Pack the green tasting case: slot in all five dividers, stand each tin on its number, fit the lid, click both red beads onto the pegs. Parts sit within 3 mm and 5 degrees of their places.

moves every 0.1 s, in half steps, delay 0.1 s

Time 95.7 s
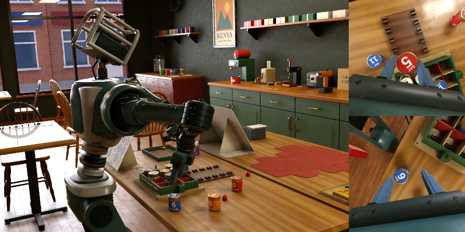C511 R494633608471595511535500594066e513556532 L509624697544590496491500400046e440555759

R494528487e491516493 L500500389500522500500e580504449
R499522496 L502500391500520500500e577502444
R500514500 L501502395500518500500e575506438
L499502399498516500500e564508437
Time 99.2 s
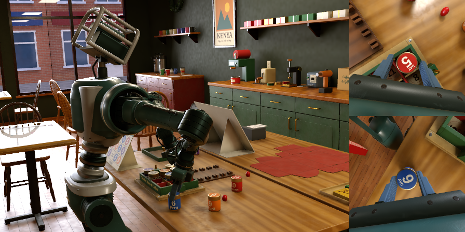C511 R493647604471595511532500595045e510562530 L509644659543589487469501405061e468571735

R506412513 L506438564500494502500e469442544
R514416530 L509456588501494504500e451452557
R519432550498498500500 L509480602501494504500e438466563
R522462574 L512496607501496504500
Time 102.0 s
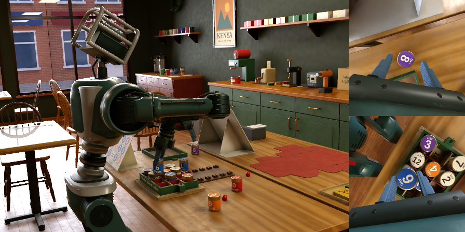C511 R476628660471595510532500595045e534558594 L523637796531595498494500400066e445567756

L500502500
hold
hold
R500512498500502498500 L500514500500498500500
R499530496 L502528500
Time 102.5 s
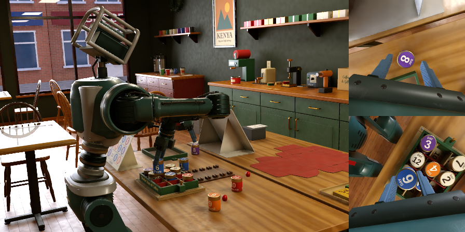C511 R476628660471595510532500595045e534558594 L523638796531595498494500400066e446568756

R499546496 L502536500
R502556500 L502536502
R500556500 L502528500
R500548500 L500516500
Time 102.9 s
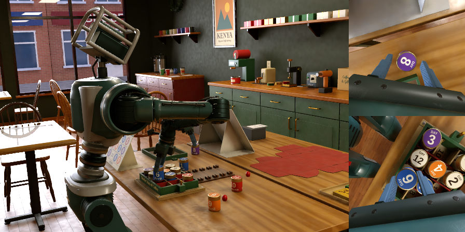C511 R477638659472595510533500594045e534563594 L523645796531595498495500400066e449572753

R500534500 L500506500
R500522500
R500512500e499502506
R500506500
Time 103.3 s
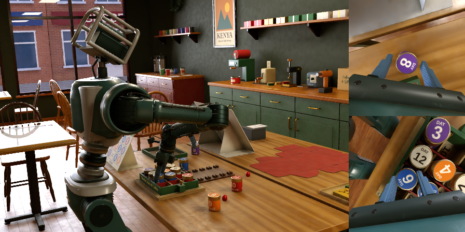C511 R477646659472595510533499594045e533569595 L523647796531595498495500400066e450574752

hold
hold
R500500500500500500515 L500500500500500502476
hold
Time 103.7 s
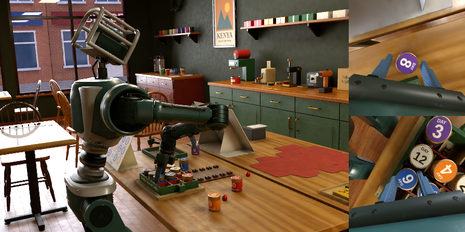C511 R477647659472595510533499594045e533568596 L523647796531595498495500400066e450574752

L500500500500500500500
hold
hold
hold
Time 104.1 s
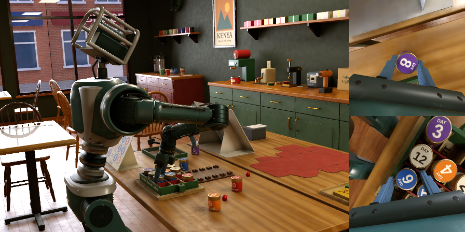C511 R477647659472595510533499594060e533568596 L523647796531595499495500400046e450574752

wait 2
R500480500500500500506 L499478496
R502458498500502500500 L499458490
R507452491500510498500 L494446472500502500500
R514458484498518496500 L490448451500504500500
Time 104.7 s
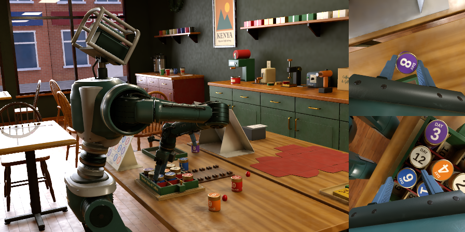C511 R477644659472595510533499594065e533566595 L524644796531595499495500400045e447570755

R525468479497526494500 L487450431500504500500
R534480469497532494500 L483456414498506500500
R541490460495534495500 L481464402498506500500
R543498456495536495500 L481472398498506500500
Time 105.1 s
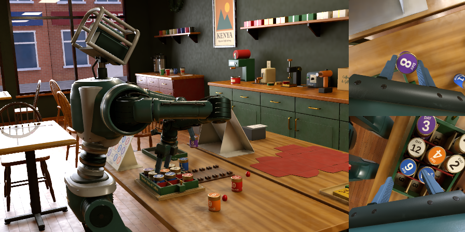C511 R482635654478596514550499587066e534560586 L521632782531595498492501400045e434560762

R543500458495536495500e496486440 L482480395498506500500e479468507
R545502458495536495500e492488440 L482484393498506502500
R545502456495536495500e490490439 L480486394498506502500
R543500456494534497500 L480488394500506500500
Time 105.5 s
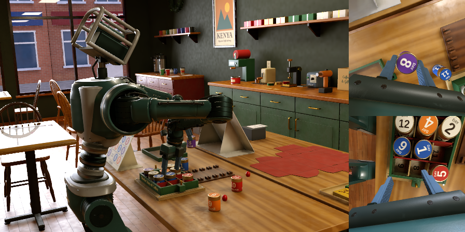C511 R491635645486598516572499570066e533558573 L516627759531595497488500401045e428553764

R543500456494534497500 L480490396500506500500
R543502456494536497500 L480492396498506500500
R543502456494536497500 L480494396498506500500
R545500456492536497500 L480496394500506500500
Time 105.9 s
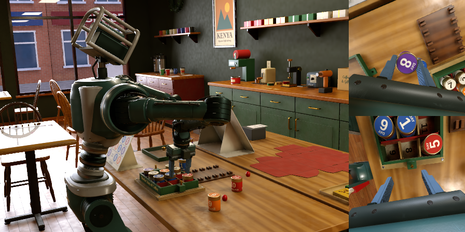C511 R501635635492599515588500548066e530557559 L512625737531595495484500401045e428551764

R545500456492536497500 L480496396500506500500e535488487
R543502456494534497500 L480498396498506500500e544486482
R543502456494534497500 L480498396498506502500e550490479
R543500456492536499500 L480498396500506502500
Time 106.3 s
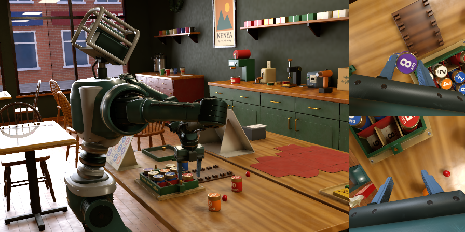C511 R510635625498599511597500523066e525557548 L508624714530595494479500402045e435549761

R543500456492536501500 L480500396500506500500
R543500456492536499500 L480500396500506500500
R542500454492536499500e478494471 L480500396500506500500
R542500454494534501500e479490475 L480500396498506500500
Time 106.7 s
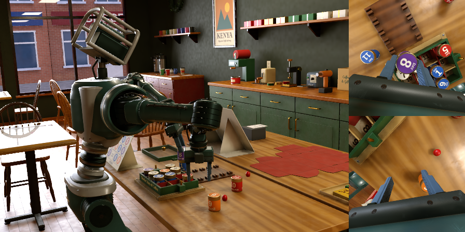C511 R519635615500600506600500496066e519557540 L503624691530595493475501403045e448548754

R542502454494532501500e479498475 L481500398498506500500
R542504454494530501500 L480500396
R535508461496522501500 L481502400500504500500
R521514477 L484502407500506500500e559506426
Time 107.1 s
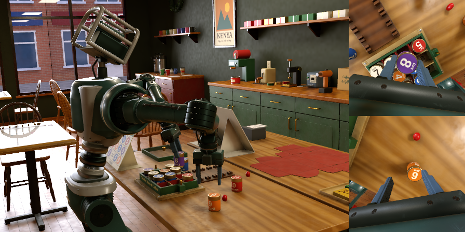C511 R527635606501600502597500474066e514556534 L500624671529595491471500404045e464550742

R509518491 L487506429
R504516498 L493512461
R500510500498500500500 L498516484
R500506500 L499516496
